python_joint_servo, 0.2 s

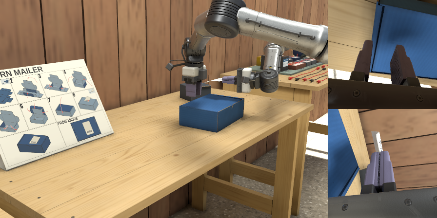R joints 92 23 -121 123 -13 -90 26, 529 -33 164, 98 20 -4, 4 0 100, 0. L joints 109 25 -124 87 111 -67 51, 585 144 137, 0 0 -100, -3 -100 0, 30. Torso joints 248. Camera -43 1379 451, 51 -82 -26, -85 -52 0
right.servo_j([1.598, 0.401, -2.104, 2.142, -0.229, -1.579, 0.457])
right.gripper.move(0.000)
left.servo_j([1.910, 0.433, -2.158, 1.516, 1.929, -1.166, 0.883])
left.gripper.move(0.030)
torso.move(0.248)

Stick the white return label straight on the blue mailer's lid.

right.servo_j([1.571, 0.314, -2.096, 2.153, -0.240, -1.609, 0.441])
left.servo_j([1.908, 0.433, -2.159, 1.516, 1.927, -1.163, 0.883])
torso.move(0.250)
